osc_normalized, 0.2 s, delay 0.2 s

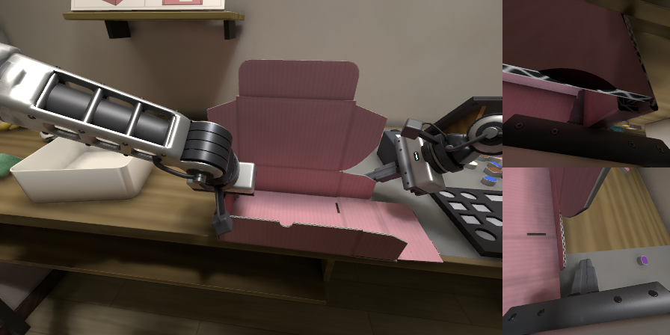R 561 -237 39, 46 54 -71, 86 -7 50, 0. L 512 68 27, 61 -5 -79, 8 100 0, 9. Base. Head 3 32. Camera 129 5 330, 85 5 -53, 6 -100 0

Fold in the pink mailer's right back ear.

[-0.224, 0.063, 0.011, 0.000, 0.000, 0.000, 1.00, 0.000, 0.000, 0.000, 0.000, 0.000, 0.000, 1.00, 0.000, 0.000, 0.000, 0.000, 0.000]
